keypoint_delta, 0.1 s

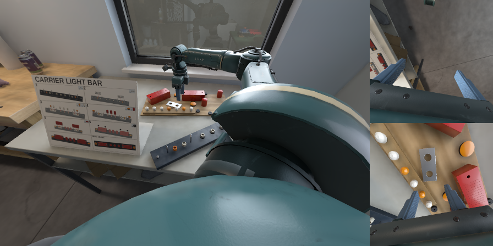R -24 382 585, 0 100 0, 29 0 96, 57. L -498 189 20, 0 100 0, -62 0 -78, 110. Base. Head -52 46. Camera 474, 0 72 70, 100 0 0

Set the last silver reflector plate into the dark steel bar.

R463520514491500504506500499 L500500500 B500500500
